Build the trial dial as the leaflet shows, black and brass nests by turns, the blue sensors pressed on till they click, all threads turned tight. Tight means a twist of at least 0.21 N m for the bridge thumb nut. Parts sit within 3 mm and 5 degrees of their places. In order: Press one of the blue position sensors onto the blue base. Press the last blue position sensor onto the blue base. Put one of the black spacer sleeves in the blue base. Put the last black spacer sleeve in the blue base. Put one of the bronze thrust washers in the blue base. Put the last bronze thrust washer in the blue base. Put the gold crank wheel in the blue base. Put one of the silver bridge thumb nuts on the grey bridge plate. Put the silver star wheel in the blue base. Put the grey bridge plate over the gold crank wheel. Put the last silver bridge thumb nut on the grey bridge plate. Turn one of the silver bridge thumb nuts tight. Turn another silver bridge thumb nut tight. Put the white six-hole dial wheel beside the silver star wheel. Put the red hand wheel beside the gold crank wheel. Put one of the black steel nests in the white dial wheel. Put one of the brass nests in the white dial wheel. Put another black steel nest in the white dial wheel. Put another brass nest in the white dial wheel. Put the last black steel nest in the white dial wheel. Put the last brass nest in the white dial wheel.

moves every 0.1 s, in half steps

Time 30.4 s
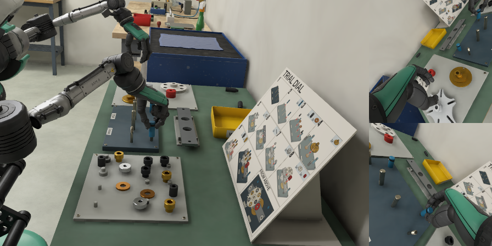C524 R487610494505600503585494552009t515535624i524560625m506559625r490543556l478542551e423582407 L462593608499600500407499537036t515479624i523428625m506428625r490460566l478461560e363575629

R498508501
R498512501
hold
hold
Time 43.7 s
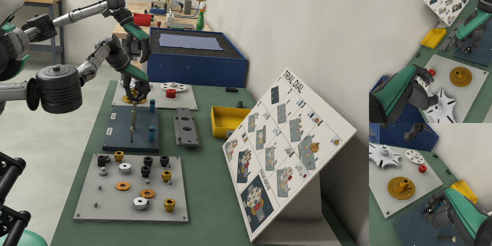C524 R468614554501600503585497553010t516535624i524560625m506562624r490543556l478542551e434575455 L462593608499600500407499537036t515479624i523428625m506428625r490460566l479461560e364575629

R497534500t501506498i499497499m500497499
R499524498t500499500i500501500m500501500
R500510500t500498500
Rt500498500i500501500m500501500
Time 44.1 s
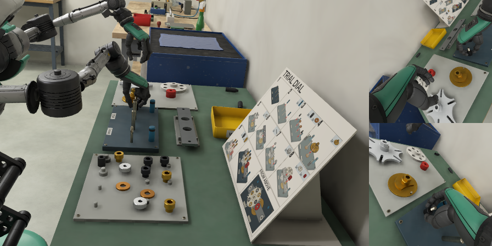C524 R468619554501600503585498553015t515533624i525562625m506564625r490543556l478542551e434578454 L462593608499600500407499537036t515479624i523428625m506428625r490460566l479461560e364575629

Rt500498500i500502500m500502500
R499494498t500495500i500504500m500505500r500499501l500499501
R499476498t500495500i499504500m500505500r500499502l500500503
R500454497500502500500m500503500r500498506l500499504
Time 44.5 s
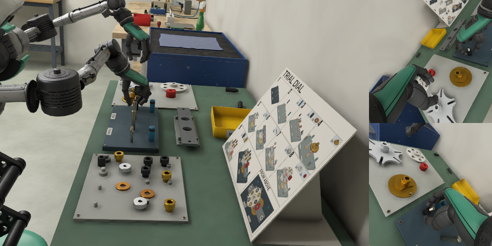C524 R468615553501600503585498552024t515528624i524566625m506569625r490542557l477542553e434577454 L462593608499600500407499537036t515479624i523428625m506428625r490460566l479461560e364575629

R497432484500506500500t500497500i499502500r500499504l501498506
R495426463500510500500m500499500e498462476
R494442433500514500500i500501500r500498503l501500502e498468447
R491468409498516501500r500498503l501500502e498484424
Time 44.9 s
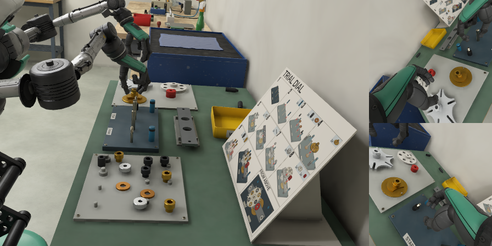C524 R467603543502600503589497545027t515526624i524568625m506568625r490539563l478540558e434570449 L462593608500600500407500537036t515479624i523428625m506428625r490460566l478461560e364575629

R491486397498518501500r500499503e495494414
R490498395498518501500e491500412
R490500395498518501500r500501501l500499501e485502412
R488502394498518501500r500501501e479504414
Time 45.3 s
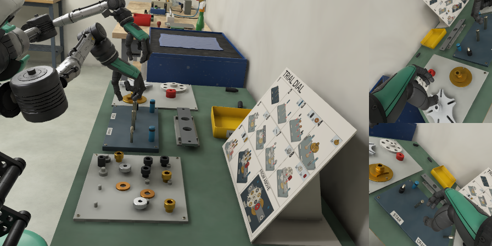C524 R465602521502600503594497533027t515526624i524568625m506568625r490539565l478539560e432570430 L462593608499600500407499537036t515479624i523428625m506428625r490460566l479461560e364575629

R488502394498518504500r500501501e474506413
R488502394498518504500e468506416
R491504394498518501500r500500501e462508418
R490506395498518501500e456510420
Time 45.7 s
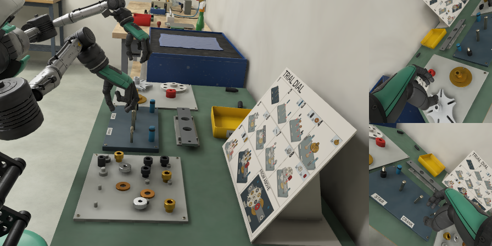C524 R462602499501600503598498520027t515526624i524568625m506568625r490540566l478539560e425571411 L462593608499600500407499537036t515479624i523428625m506428625r490460566l479461560e364575629

R488508394497520503500e450510422
R490510395498520501500e444514424
R491512397498518501500e437514425
R490516395498518501500e431516430
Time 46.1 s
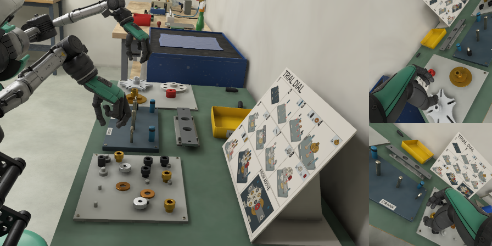C524 R460604479501600502600499508027t515526624i524568625m506568625r490540566l478539560e412574395 L462593608499600500407499537036t515479624i523428625m506428625r490460566l479461560e364575629

R491522399498518501500e427518436
R490530408497518500500e429516447
R491538432497514500500
R494536458498510501500
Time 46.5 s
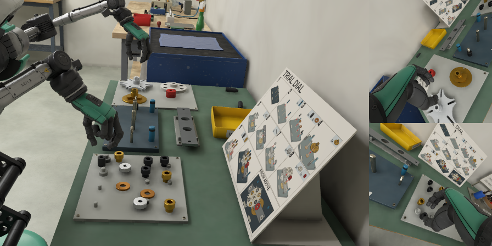C524 R458612459501600501600499494027t515526624i524568625m506568625r490540566l478539560e397578383 L462593608500600500407500537036t515479624i523428625m506428625r490460566l479461560e363575629

R498526481
hold
hold
hold
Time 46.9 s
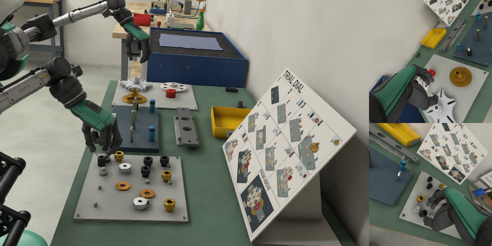C524 R458614457500600501600500493027t515526624i524568625m506568625r490540566l478539560e395579382 L462593608499600500407499537036t515479624i523428625m506428625r490460566l479461560e363575629

R498514501
R498530501500502500500t500502500i500497500m500498500
R500534500t500504500i500495500m500496500
R500526500i500495500m500496500
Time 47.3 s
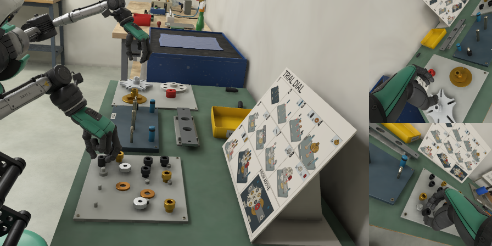C524 R458619458500600501600500492021t515529624i524564625m506565625r490540566l478539560e395580382 L462593608499600500407499537036t515479624i523428625m506428625r490460566l478461560e363575629

R498514501t500504500i500495500m500496500
Rt500503500i500495500m500496500
Rt500503500i500495500m500496500
Rt500499500i500499499m500496500
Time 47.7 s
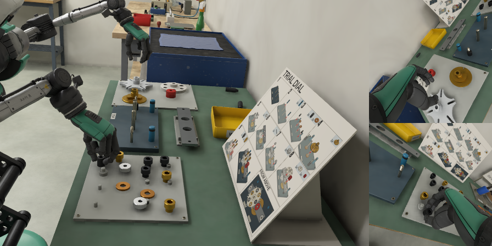C524 R458621458500600501600500492014t515531624i524560626m506561625r490540566l478539560e395581382 L462593608499600500407499537036t515479624i523428625m506428625r490460566l479461560e363575629

Rm500496500
Rt500506499i499496499m500499499
Rt501516495i499492498m500496497r500500498l501501498
Rt502519494i499490498m500495497r500500497
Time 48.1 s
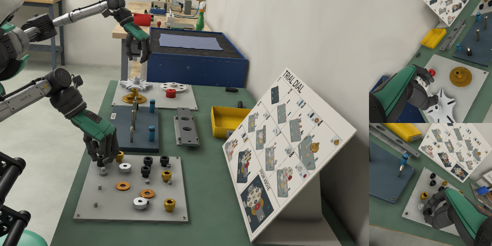C524 R458620458500600501600500492012t515532624i524559625m506560624r490540565l479539559e395581382 L462593608499600500407499537036t515479624i523428625m506428625r490460566l478461560e363575629

R500498500i498491497m500493497r500500497l501500497
R500488500498498501500i498490497r500500497l501500497
R500476500498494501500r500500497
R503454503500488500500t502517494i498490496r500500497l500500498
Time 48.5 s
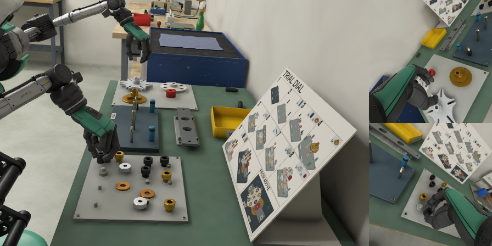C524 R458617458500600500600500495011t515533624i524558626m506560624r490540561l479539556e396580382 L462593608499600500407499537036t515479624i523428625m506428625r490460566l479461560e363575629

R505434509502480499500i497490496r500500497l500500498
R510420522500474500500t502518494i497489496m499492497l500500498
R519418539500470500500r500501497l500501498
R527430558500468500500t503519494l500501498e549474532
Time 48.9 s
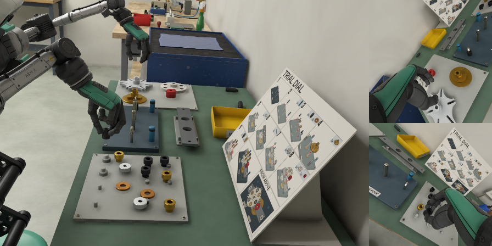C524 R461600464500600501599500515011t515533624i524558626m506559625r490540558l479540553e399577385 L462593608500600500407499537036t515479624i523428625m506428625r490460566l478461560e363575629

R534446573500468500500t503519493e559474545
R537466583502468499500t503520493i498488495r500501499l500501499e562482551
R538486588502468499500t503521492i498487495m500491496l500501499e560492555
R538514582502470499500t503522492r499501499e553504552
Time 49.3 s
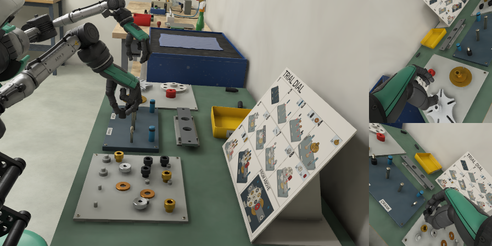C524 R468595479500600500593500535011t515533624i524558625m506559625r490541557l478541552e413572395 L462594608499600500407499537036t515479624i523428625m506428625r490460566l479461560e364575629

R534532573502472499500i497487495r499501499e541510544
R519548546502476499500r500502499e522518524
R508546519502482499500
R503530503
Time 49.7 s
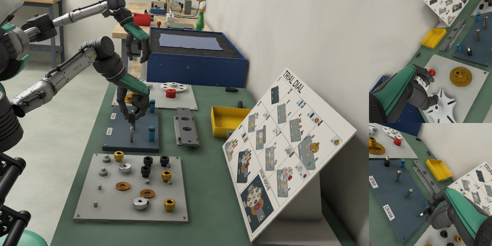C524 R473603490500600501585500552011t515533624i523558625m506559625r490543556l478541551e418575401 L462593608499600500407499537036t515479624i523428625m506428625r490460566l479461560e363575629

hold
hold
hold
R500502497508500504500
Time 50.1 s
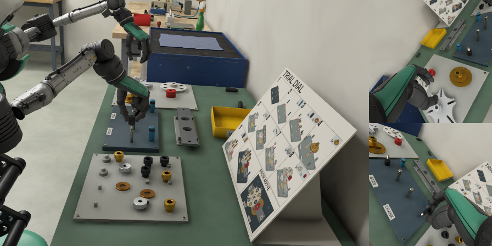C524 R473604490500600501585499552011t515533624i523558625m506559625r490543556l478541551e418576401 L462593608499600500407499537036t515479624i523428625m506428625r490460566l479461560e363575629

R500506497515500506500
R500508497
R499506498
R500508500
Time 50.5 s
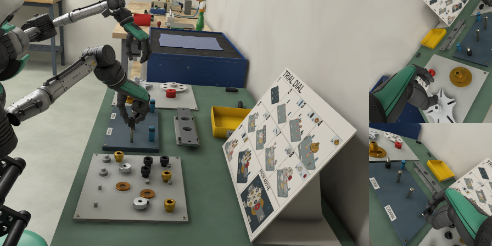C524 R473606490498600508585498552011t515533624i523558625m506559625r490543556l478541551e417578399 L462593608499600500407499537036t515479624i523428625m506428625r490460566l479461560e363575629

R500510500
R500508500
hold
hold
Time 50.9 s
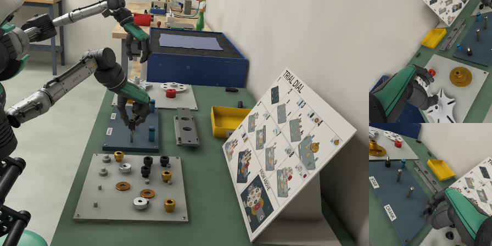C524 R473607490498600508585498552011t515533624i523558626m506559625r490543556l478541551e417579399 L462593608499600500407499537036t515479624i523428625m506428625r490460566l478461560e363575629

hold
R497516500
R499536498
R500546500
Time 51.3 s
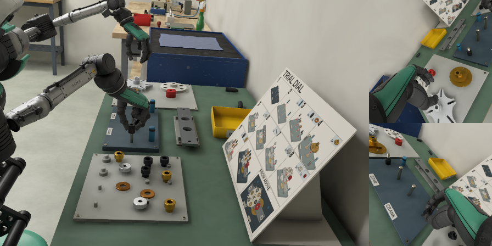C524 R473612490498600507585498552011t515533624i523558626m506559625r490543556l478541551e416580398 L462593608499600500407499537036t515479624i523428625m506428625r490460566l479461560e363575629

R500544500t502516495i498489496m500494498
R499532498t501506499i499496499m500498499
R497522500t500499500i500501500m500501500
Rt500499500i500501500m500501500
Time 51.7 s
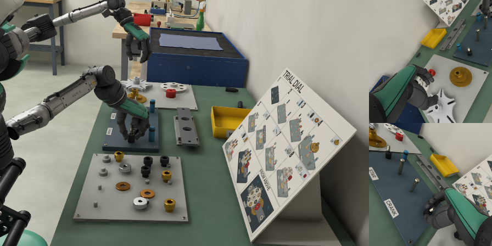C524 R473619490498600507585498552014t515531624i524560626m506561625r490543556l478541551e416583398 L462593608499600500407499537036t515479624i523428625m506428625r490460566l479461560e363575629

R500504500t500499500i500502500m500502500
R500500500t500498500i500502500m500502500
R500496500t500495500i500506500m500505500r500499501l500499501
R498476501r500499502l501498503
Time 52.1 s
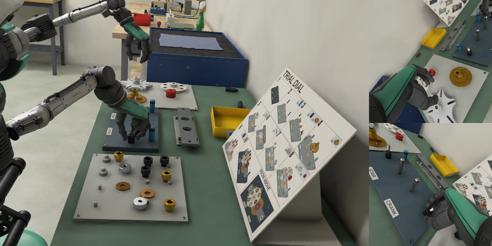C524 R473618490497600507585498552022t515527624i524564626m506565625r490542556l478541552e416583398 L462593608499600500407499537036t515479624i523428625m506428625r490460566l479461560e363575629

R499454498t500498500r500498506l501498505
R501430494r500499504e503468503
R501418489r500497504
R504438476r500498503l500500502
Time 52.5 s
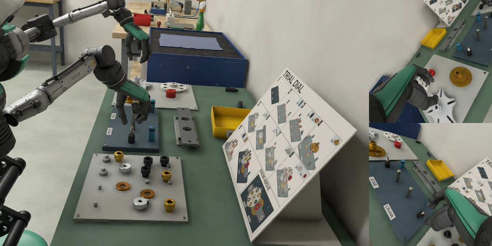C524 R473604488498600508585498552025t515526624i524566626m506567625r491540562l479539556e416578398 L462593608499600500407499537036t515479624i523428625m506428625r490460566l479461560e364575629

R505468468r500499503
R504490473l500500502
Rr500500502l500500502
Rr500501501
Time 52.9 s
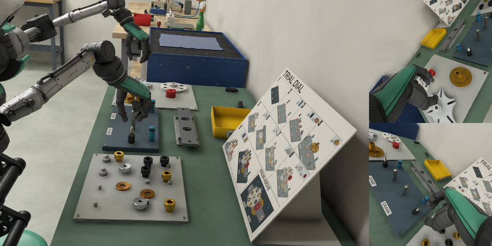C524 R474601484498600508585498552025t514526624i524566626m506567625r491539565l478539558e414577396 L462593608500600500407499537036t515479624i523428625m506428625r490460566l479461560e364575629

Rr500501501
hold
Rt500496501i499506501m500497498
Rt500485502i498519502m499484486
Rt500472501i494530500m499479470
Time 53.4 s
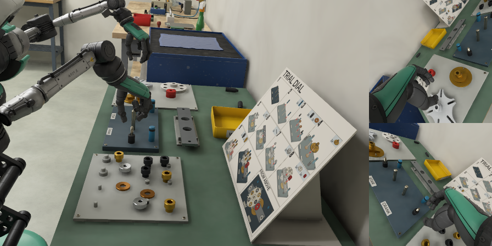C524 R474601484498600508585498552028t514524625i523571627m506564623r491540565l478539559e414577396 L462593608499600500407499537036t515479624i523428625m506428625r490460566l479461560e364575629

Rt501468498i493530497m500482461
Rt501476497i494519496m501493469
Rm501500482
Rm501501492
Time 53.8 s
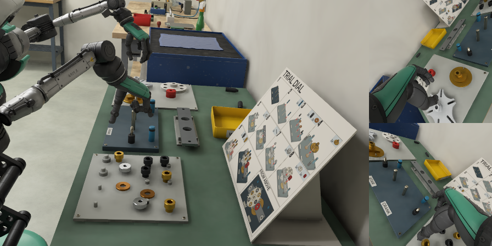C524 R474601484498600508585498552070t515489623i515605624m506543578r491540566l478539559e414577396 L462593608499600500407499537036t515479624i523428625m506428625r490460566l479461560e364575629

Rm500500496
R499496498t500502501i500497501
R502490490t500508501i500492501
R505484478t500511501i500488501
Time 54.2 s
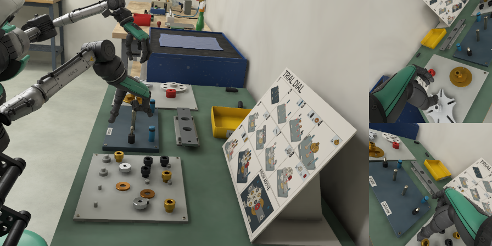C524 R474601484498600507585498552069t515489623i515603625m506543574r491540566l478539559e414577396 L462593608499600500407499537036t515479624i523428625m506428625r490460566l479461560e364575629

R511484460t500513501i500490500
R516490443i500494498
R520496432502500499500i500493490
R522498426t500501497i501488482
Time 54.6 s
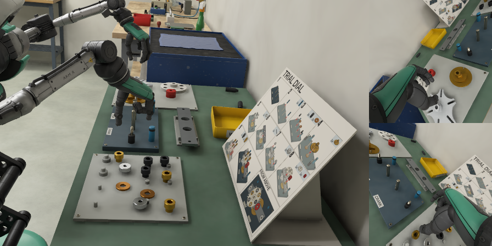C524 R476598474498600508585498552047t515503625i515589625m506543574r491540566l478539559e409578391 L462593608499600500407499537036t515479624i523428625m506428625r490460566l478461560e364575629

R521500424t500505493i501490485e465500472
R520502427499500498500t500511485
R520504427t500510484i500497498
R520510427t500510489i500497500
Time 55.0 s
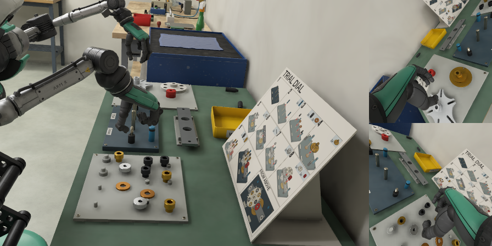C524 R482599456499600508585497552030t516514611i516576608m506543574r491540566l478539559e402579386 L462593608500600500407499537036t515479624i523428625m506428625r490460566l479461560e363575629

R523514427500500497500t499501503i500494499
R522516428t500500499i500499500
R520522430t500500498i500499499
R518530434t501506496i501495498m500500498r499500499l501500499
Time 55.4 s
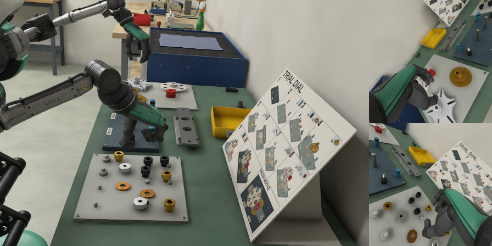C524 R486602441500600509585495552026t516517608i517573607m506543574r491540566l478539559e397581383 L462593608499600500407499537036t515479624i523428625m506428625r490460566l479461560e363575629

R516542441t500499498i500501500m500501500r500500501l501500500
R515552449500500497500t501501499i500502501m500500501r500500501
R511558460i499504501l500500501
R507558474t500501500
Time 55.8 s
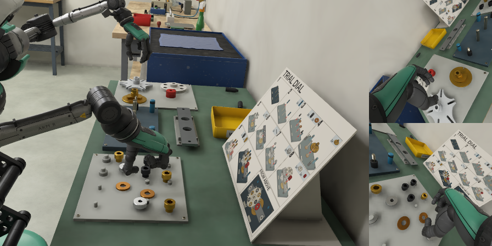C524 R489613430501600509585494552024t517519606i517573608m506543574r490540566l479539559e393583381 L462593608499600500407499537036t515479624i523428625m506428625r490460566l478461560e363575629

R503548485
R501536494
R500520500
R498506501
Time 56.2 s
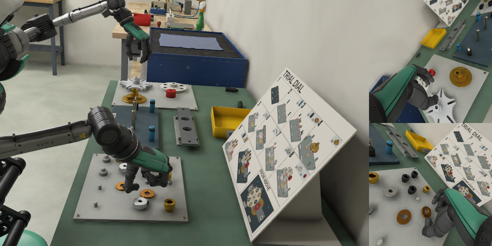C524 R490621428501600509585494552024t516520606i516574607m506543575r490540566l479539560e392585380 L462593608499600500407499537036t515479624i523428625m506428625r490460566l479461560e363575629

hold
hold
R500514500502500499500
R501530502
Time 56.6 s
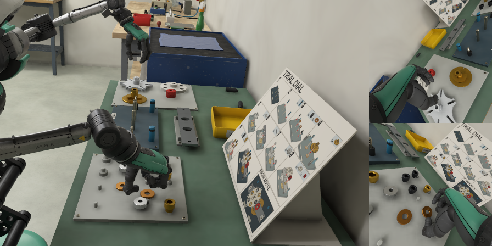C524 R490624428502600509585494552024t516520606i516574608m506543575r490540566l479539560e391585380 L462593608499600500407499537036t515479624i523428625m506428625r490460566l479461560e363575629

R500532503
R501522502t500502500i500497500
R500512500500498500500t501504500i501495500
hold
